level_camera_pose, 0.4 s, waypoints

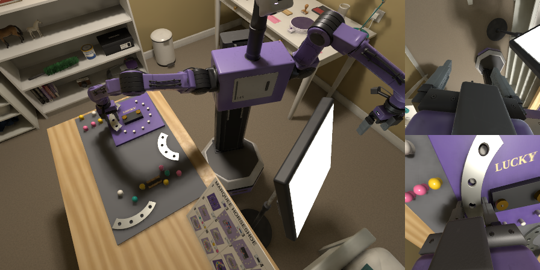R -536 1001 796, 0 100 0, 92 0 39, 42. L 657 754 531, 0 100 0, -98 0 -19, 94. Base. Camera 1060, -2 83 56, 100 3 0
R366750449500600500592500539042 L664688383500600500402500481094 B500500500

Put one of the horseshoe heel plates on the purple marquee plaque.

R367751449501600500592500540032
